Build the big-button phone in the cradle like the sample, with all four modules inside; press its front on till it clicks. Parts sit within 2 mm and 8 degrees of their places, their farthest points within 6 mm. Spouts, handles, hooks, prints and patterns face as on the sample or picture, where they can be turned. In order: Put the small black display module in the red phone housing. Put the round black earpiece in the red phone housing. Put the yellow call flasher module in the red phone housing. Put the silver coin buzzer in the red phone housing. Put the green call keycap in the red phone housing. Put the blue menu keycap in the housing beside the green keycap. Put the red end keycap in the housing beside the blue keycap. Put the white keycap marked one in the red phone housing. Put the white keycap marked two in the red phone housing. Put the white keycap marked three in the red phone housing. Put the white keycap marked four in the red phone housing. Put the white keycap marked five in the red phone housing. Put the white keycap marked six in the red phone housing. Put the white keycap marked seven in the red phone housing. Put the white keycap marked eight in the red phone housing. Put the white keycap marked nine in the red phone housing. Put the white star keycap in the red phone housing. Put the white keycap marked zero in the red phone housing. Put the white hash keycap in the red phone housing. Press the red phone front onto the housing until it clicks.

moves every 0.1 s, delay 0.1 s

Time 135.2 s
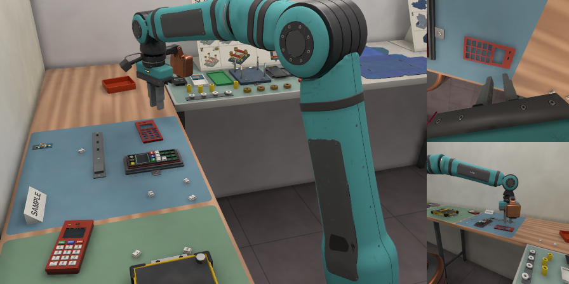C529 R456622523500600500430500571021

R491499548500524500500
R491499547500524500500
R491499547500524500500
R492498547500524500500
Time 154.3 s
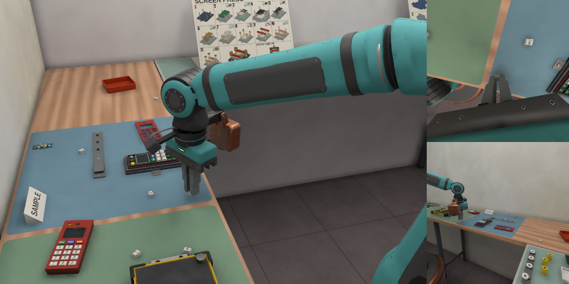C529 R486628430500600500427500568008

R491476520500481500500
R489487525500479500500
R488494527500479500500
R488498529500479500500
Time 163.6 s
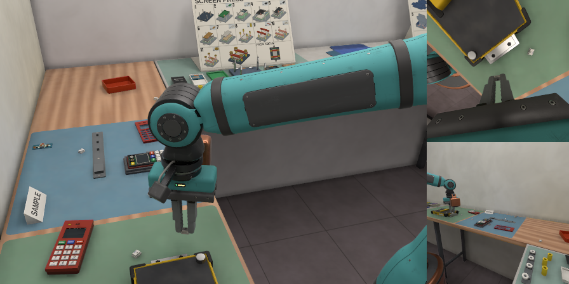C529 R485624393500600500401500510012

R493493534500476500500
R494498535500476500500
R494499535500476501500
R494499535501477501500
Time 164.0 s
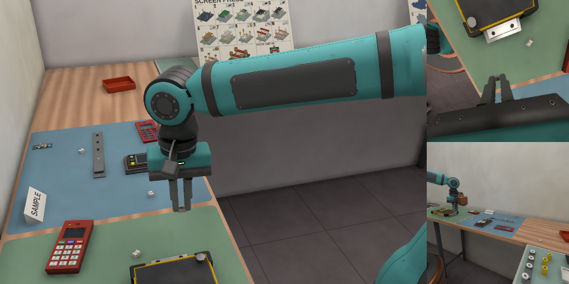C529 R482622405500600499402500481012

R494499535501477500500
R493500535501476500500
R493499535500476500500
R493499534500476500500
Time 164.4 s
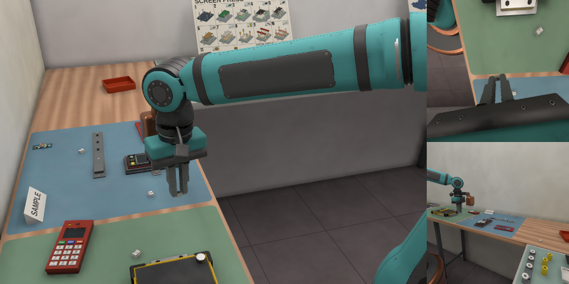C529 R480622419500600500413500450012

R493499534500477500500
R493499535501476501500
R494499535501476501500
R494499535501476500500
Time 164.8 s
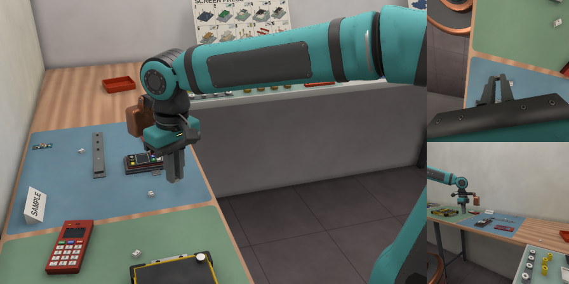C529 R477622430500600500429500430012

R494499534500477500500
R493499534500477500500
R494499534500476500500
R493499535501476500500
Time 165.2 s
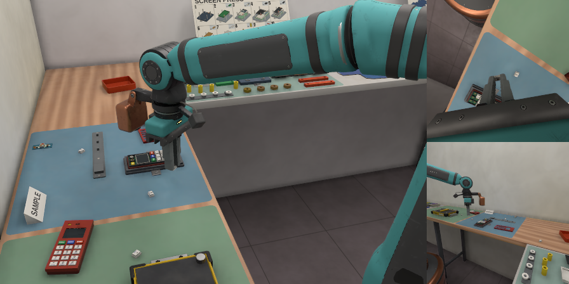C529 R475622442500600499452500412012

R493499535501476500500
R493499535500476500500
R494500534500476500500
R494502534500477500500
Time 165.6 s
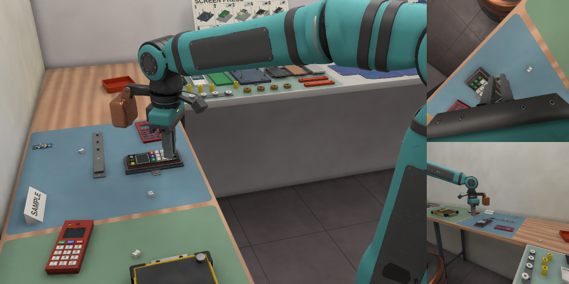C529 R472622454500600500480500402012

R494505533500477500500
R494510531500477501500
R495515526501477500500
R497514518501480500500
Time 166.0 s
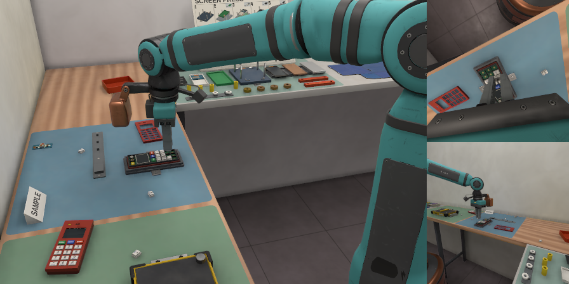C529 R470624466500600499509499400012

R498511509501484500500
hold
hold
R501499499500499500500
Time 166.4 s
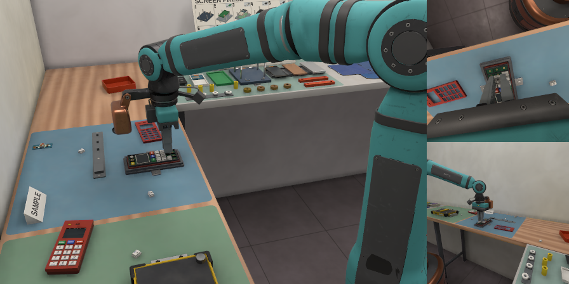C529 R469628470500600500526500403012

hold
hold
R501502499
R501504499
R501505499
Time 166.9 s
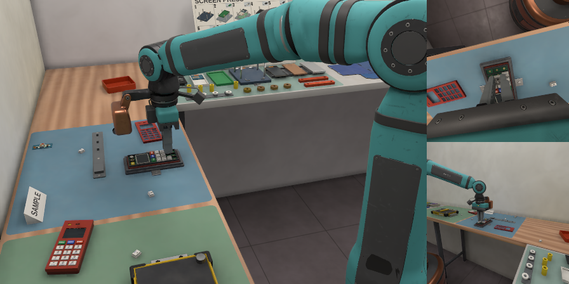C529 R469629470500600500526500404012

R501504499
R501503499
R500502499
hold
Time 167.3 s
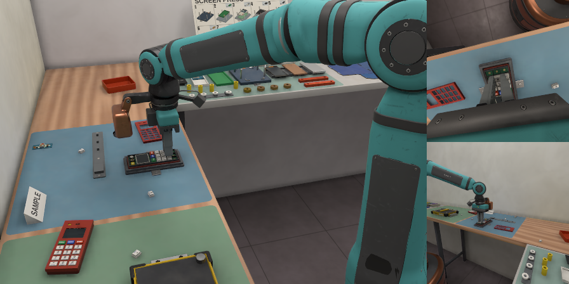C529 R469631470500600500526500404012

hold
R501500499500501500507
hold
hold
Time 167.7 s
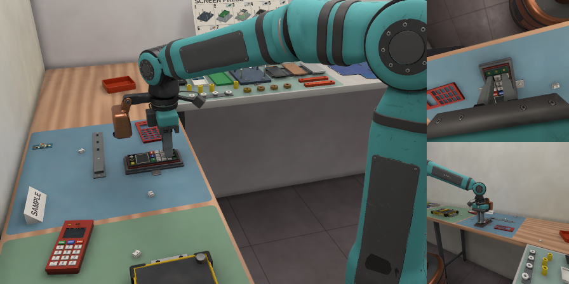C529 R469631470500600500526500403019

hold
R501497499
R501494499
R500487497500503500503
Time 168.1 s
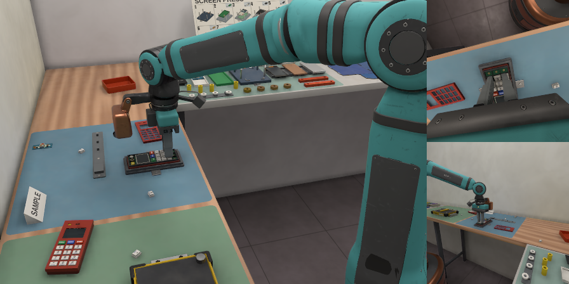C529 R469630470500600500526500403019

R500481495500508500503
R499478489500514500500
R498481484500519500500
R497487478500522500500
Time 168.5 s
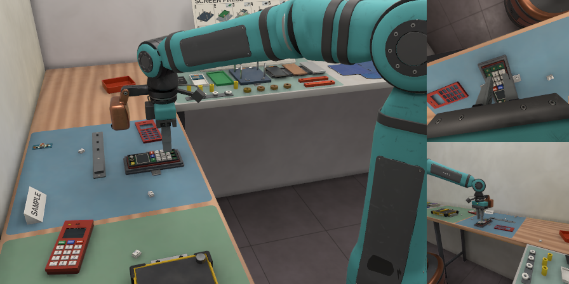C529 R469624467500600500511500401022

R497493475500524500500
R497497474500524500500
R496498473500524501500
R496499473500524501500
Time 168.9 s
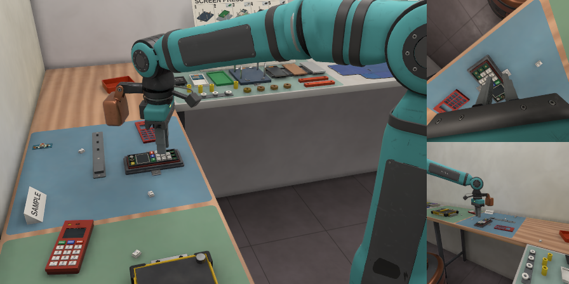C529 R467623458500600500482500402022

R496499473500523500500
R497499473500523500500
R496499474500523500500
R497498473500524500500
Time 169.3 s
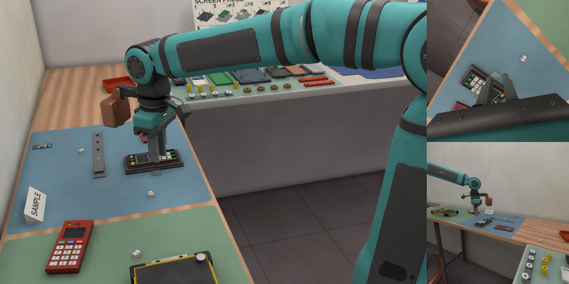C529 R465623449500600500455500411022

R497499473500524500500
R497501473500524500500
R496504474500524500500
R496510475500524500500
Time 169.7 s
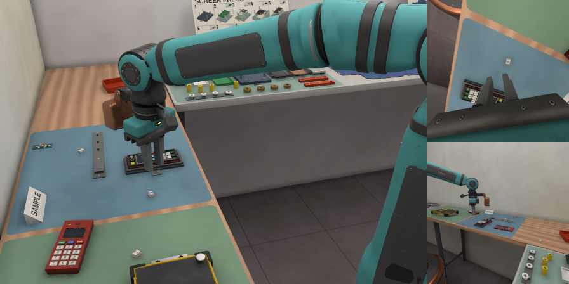C529 R464623440500600500431500428022

R497517478500523500500
R499520483500521500500
R499517489500517501500
R500511494500512500500
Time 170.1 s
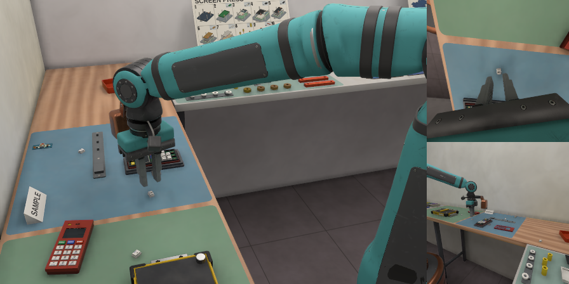C529 R463630434500600500414500449022

hold
hold
hold
hold
R501503500500500501500
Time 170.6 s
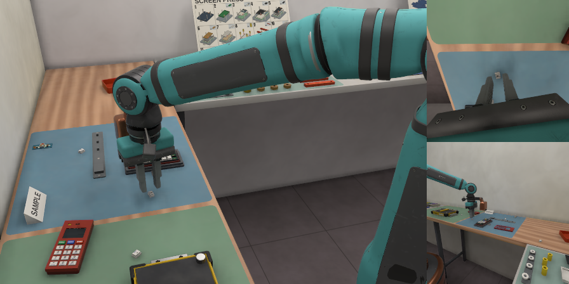C529 R463631433500600500412500453022

R501507500
R501509499
R501507499
R501505499
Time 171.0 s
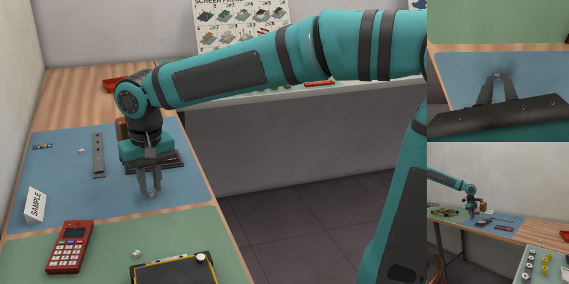C529 R463634433500600500412500453022

hold
R501501500
hold
R500499500500500500486
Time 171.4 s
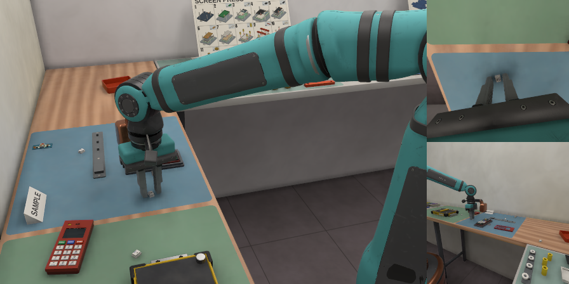C529 R463635433500600500412500453022

hold
hold
hold
hold
R501499499500500500497
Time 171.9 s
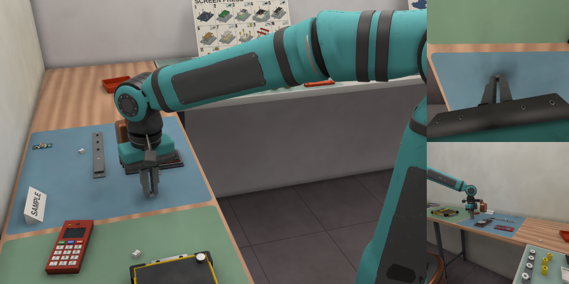C529 R463635433500600500412500453008

R501499499500500500506
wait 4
R501493500
R501487500500499500500
R501475501500495500500
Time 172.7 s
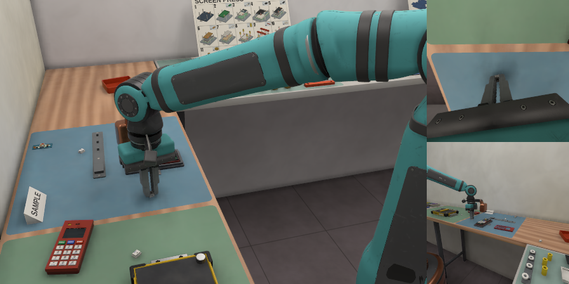C529 R463634433500600500412500453008

R501468502500489500500
R502469505500483500500
R502476508500479500500
R502487511500478500500
